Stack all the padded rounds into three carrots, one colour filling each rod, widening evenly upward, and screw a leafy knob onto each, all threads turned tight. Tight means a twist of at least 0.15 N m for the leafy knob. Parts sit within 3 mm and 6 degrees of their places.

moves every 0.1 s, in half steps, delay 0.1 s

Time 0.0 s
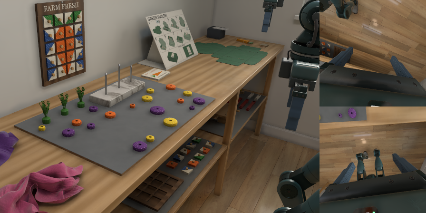C525 R609560566501600500535500594110e664516615 L579576406499600500465500406110e648534378

hold
B502502497
B507506490
B513512480
B520518471
B526523462
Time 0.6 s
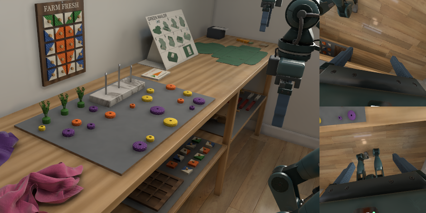C525 R607560568501600500539500592110e664516615 L571576408499600500461500408110e641534378

B531527455
B535530449
B537532446
B539534443
B540534443
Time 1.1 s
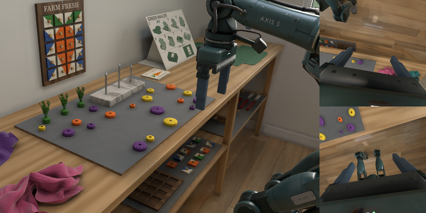C525 R598560574501600500555500584110e662516611 L533576424499600500445500416110e599534381

B538532446
B535529449
B531527454
B526523461
B521518470
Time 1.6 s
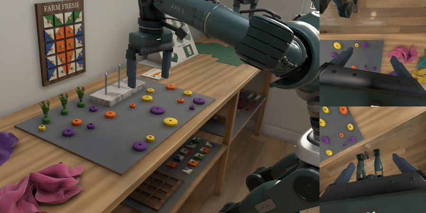C525 R589560583501600500570500572110e660516606 L497576448500600500430500428110e553534394

B514513479
B507507489
hold
hold
hold
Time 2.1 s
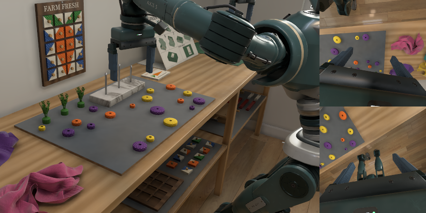C525 R587560586501600500573500568110e659516605 L488576456500600500427500432110e537534400

hold
hold
hold
L500502504502498500500
L499506510504498500500
L495510518506496500500
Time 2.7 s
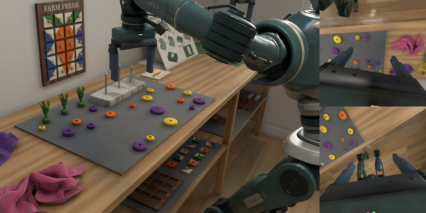C525 R587560586501600500573500568110e659516605 L489577456499600501427500431110e537534400

L494512526510494501500
L494514534512490501500
L495518542514488499500e488504507
L493522549518486499500e488504507
L494522555522484498500e488508507
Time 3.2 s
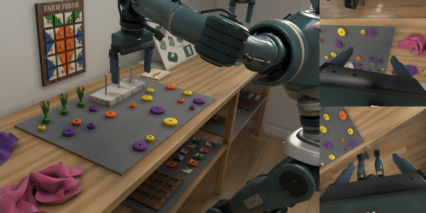C525 R587560586501600500573500568110e659516605 L487581465499599511433508426110e535536401

L494524563524482496500e486510507
L495526571526478494500
L495524577530476492500
L498524580533474490500
L498520582533470488500
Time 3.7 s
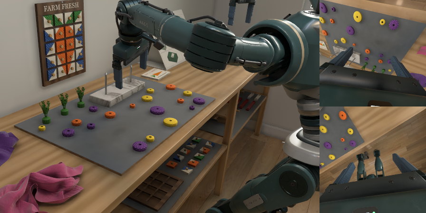C525 R587560586501600500573500568110e659516605 L486587484500594535449530419110e530540404

L498518586535468485500
L494516589537468483500
L490512585539466485500
L482508585539466487500
L474500582540468493500
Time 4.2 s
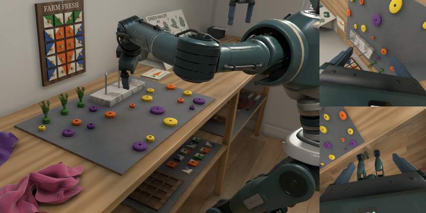C525 R587560586501600500573500568110e659516605 L484592507496577564480562424110e524547407

L461492579540474505500
L451478572540480521500
L446464564537488539500
L450450556532498554500
L459440547524504560500
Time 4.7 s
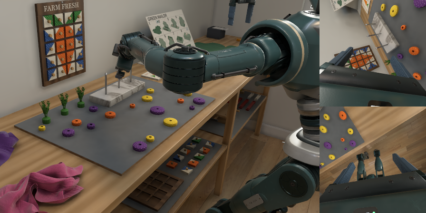C525 R587560586501600500573500568110e659516605 L472586527474547584478582448110e519556412

L471434542521508565500
Re498500500 L485430539517510567500e487510517
L499426540517514569500e487506517
L515420543517518573500e485508521
L529430542513520571500e486512523
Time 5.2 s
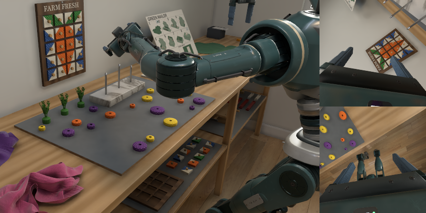C525 R587560586501600500573500568110e659516605 L468568538465511593428561466110e516561417

L545434543513524571500
L561440542511528571500
L573452539509530572500
L583462536507532572500
L588480532505534572500
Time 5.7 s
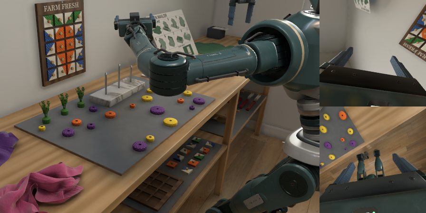C525 R587560586501600500573500568110e659516605 L484553549492486599400504493110e512562423

L594494527503536572500
L594510523499536570500
L589526518495536569500e488500527
L581540510493536567500
L571552505489534567500
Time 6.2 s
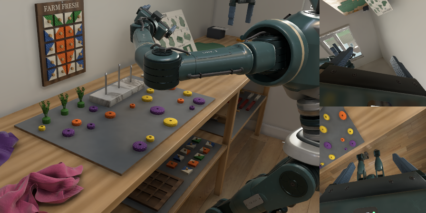C525 R587560586501600500573500568110e659516605 L508555556533495594422443525110e508562431

L558560502487532567500
L544568497485532565500
L530572492480530564500
L513572489478526564500
L497570486478524562500
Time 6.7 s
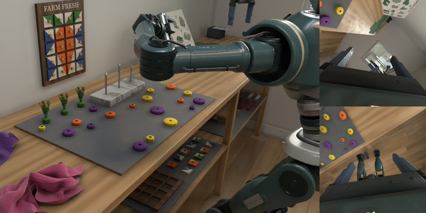C525 R587560586501600500573500568110e659516605 L521572555551535578479417551110e505559438

L483566485478522560500
L471562482478518558500
L463554481478514554500
L455544481476512554500
L449534482478510552500
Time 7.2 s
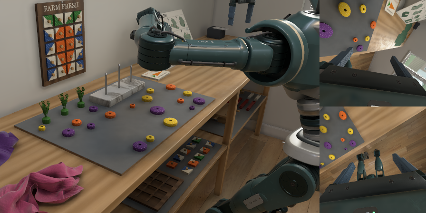C525 R587560586501600500573500568110e659516605 L514589550534574559531432567110e504555443

L442526480477506548500
L440518480479504544500
L441510482481504541500
L445502484483502539500
L447496486484500535500
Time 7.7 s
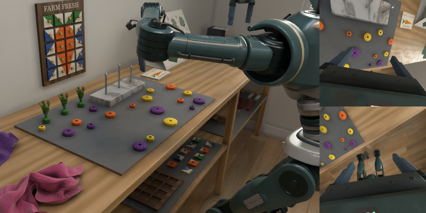C525 R587560586501600500573500568110e659516605 L499594545501591541557466575110e503550448

L451494485486500531500
L457492487488500529500
L463490489490498525500
L467488490491498521500
L473490492493498517500
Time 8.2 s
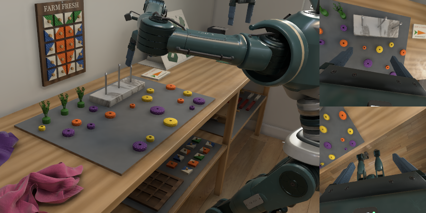C525 R587560586501600500573500568110e659516605 L487591542476592530562491578110e503547450

L479492493495498514500
L486494495497500510500
L492496499498500506500
hold
hold
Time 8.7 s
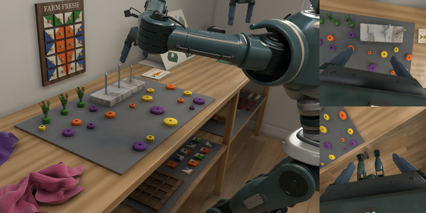C525 R587560586501600500573500568110e659516605 L482590540467590527562500578110e503546451

L500520500498500500460e500498500
L500544500498500500460
L500570500500500500460
L500590498500500498460
L500598498500500498460
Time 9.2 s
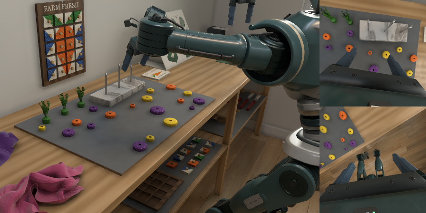C525 R587560586501600500573500568110e659516605 L482601540467591526562501578086e503548451

L500600500500500500460
L500602500500500500463e497532514
L500594500e497526514
L500574500
L500552498
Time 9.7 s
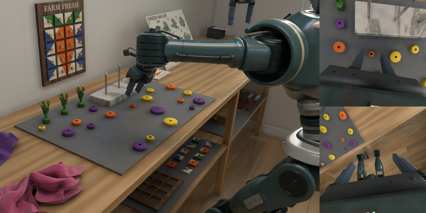C525 R587560586501600500573500568110e659516605 L482627540467591525562501578041e502556454

L500526500
hold
hold
hold
hold
L500516500500498502500
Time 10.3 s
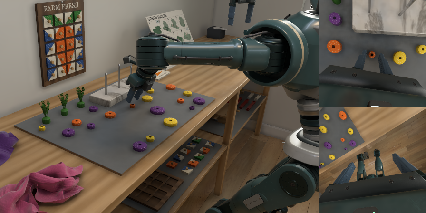C525 R587560586501600500573500568110e659516605 L482632540467591526562500578036e502559455

L500532500
L500534500
L500522500
L500512498
hold
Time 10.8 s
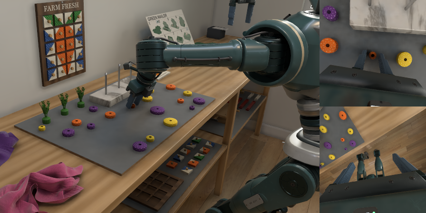C525 R587560586501600500573500568110e659516605 L482638540466591525562501579036e502562456

L500500500
L500500500498500500464
hold
L500500500500500500500
hold
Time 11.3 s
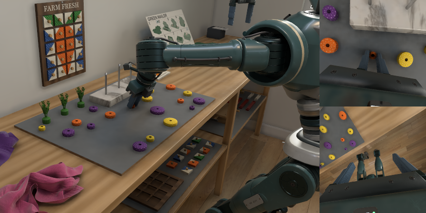C525 R587560586501600500573500568110e659516605 L482638540466591525562502579021e502562456

L500496502
L499478510
L497458520
L495448544
L493446565
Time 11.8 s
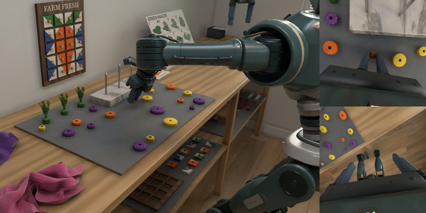C525 R587560586501600500573500568110e659516605 L482633543466591525561501579020e502561457

L489446577e501476570
L490448581
L488450583
L490454583
L490454583
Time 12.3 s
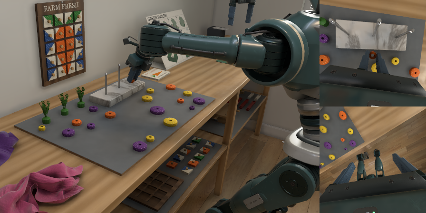C525 R587560586501600500573500568110e659516605 L479619564466591525561501579020e503556475

L490456585
L488460585
L488466585
L491480567
L495496544
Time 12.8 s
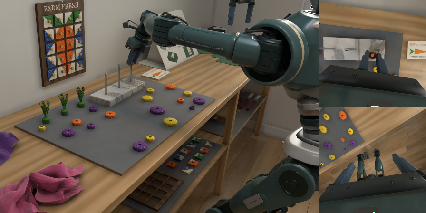C525 R587560586501600500573500568110e659516605 L476608587467591525562501579020e511553498

L495502520
L496502506
hold
hold
L502508500
L502516500
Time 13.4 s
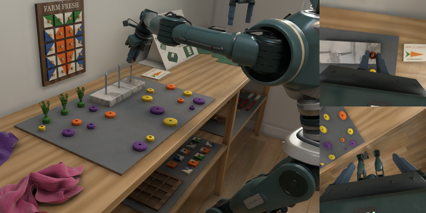C525 R587560586501600500573500568110e659516605 L475608591466591525561501579020e515554505

L500520500
L500518500
L500524500
L500534500
L500548500
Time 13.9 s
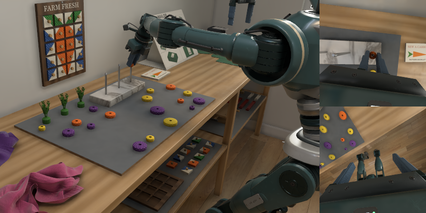C525 R587560586501600500573500568110e659516605 L476613591466591525561501579020e515557505

L500558500
L500562500
L500558500
L500542500
L500522500
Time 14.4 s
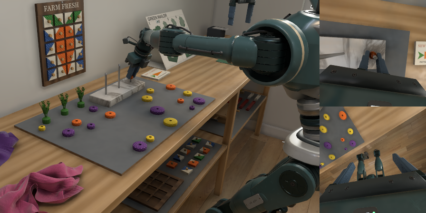C525 R587560586501600500573500568110e659516605 L476628591466591525562501579020e517564507

L500508500
hold
hold
L500502500500500500513
hold
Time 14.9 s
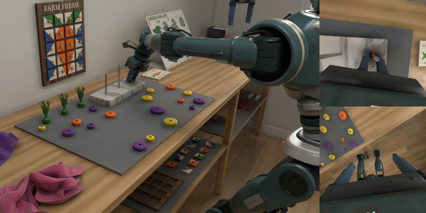C525 R587560586501600500573500568110e659516605 L476631591466591525562501579021e517566507

hold
hold
L508490495
L521474486500498500500
L540468471502494502500
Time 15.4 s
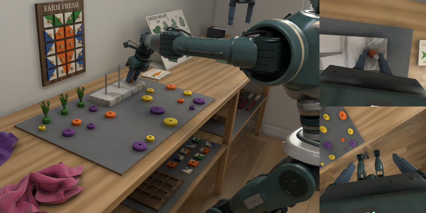C525 R587560586501600500573500568110e659516605 L477630590466591525561501579033e517565507

L563478453502490504503
L578490442502488504500e468468444
L588494438504486506500
L590496438504486506500
L592500435502486506500
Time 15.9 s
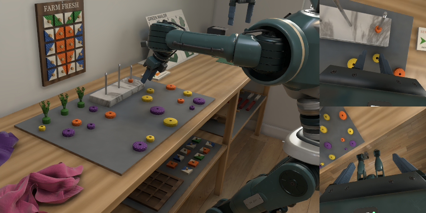C525 R587560586501600500573500568110e659516605 L496625577459588525553501585036e508558493

L592502435502486506500
L590504436502486504500e495498492
L592506435502486504500e500500504
L592506435502484506500e505506514
L590510438502484506500e512516527
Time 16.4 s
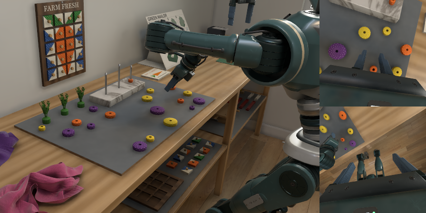C525 R587560586501600500573500568110e659516605 L520626560452585522542500591036e506557488

L592516437500486506500e515522535
L582520442500488506500e519530539
L559522458500492504500e520530535
L536522475500494502500e514524523
L515514489e507510512
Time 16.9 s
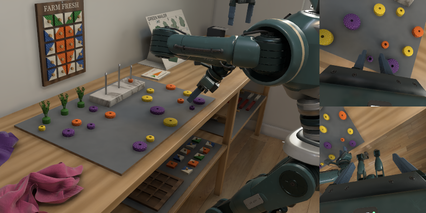C525 R587560586501600500573500568110e659516605 L540630546445582518532500595036e510563497

hold
hold
L500516500
L498532500
L500534500
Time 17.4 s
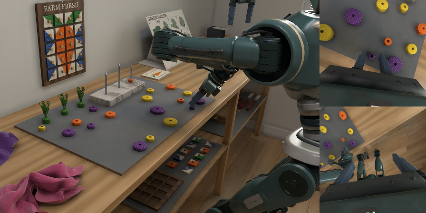C525 R587560586501600500573500568110e659516605 L542634545445582518531501595036e511565498

L500524500
L500512500
hold
hold
L500500500500500500463
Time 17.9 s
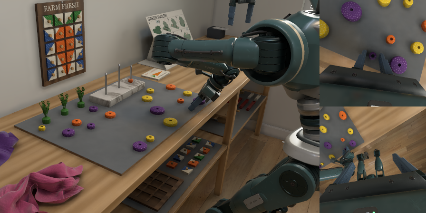C525 R587560586501600500573500568110e659516605 L541638545445582518531501595036e512568498

hold
hold
hold
hold
hold
L498496502
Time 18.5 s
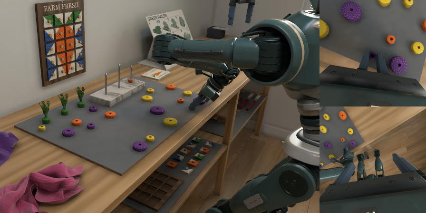C525 R587560586501600500573500568110e659516605 L541638545445582518531501595021e512568498

L492476503
L480452507
L457440515
L431438523
L416442530e477450454
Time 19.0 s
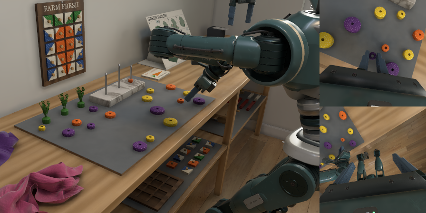C525 R587560586501600500573500568110e659516605 L535628547445582518531501595021e509562495

L410448532e485454459
L408452533
L406454533
L406456533
L406460533
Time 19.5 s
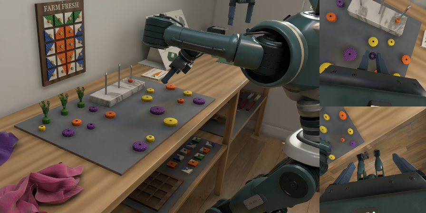C525 R587560586501600500573500568110e659517605 L510614556445582517531501595021e505552484

L406462533
L404462533e500482494
L404466533
L404468535
L404472535
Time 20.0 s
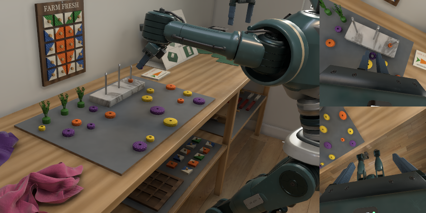C525 R587560586501600500573500568110e659516605 L484604564446582517531501595021e504548481

L406476533
L426488527
L449500518
L475504510
hold
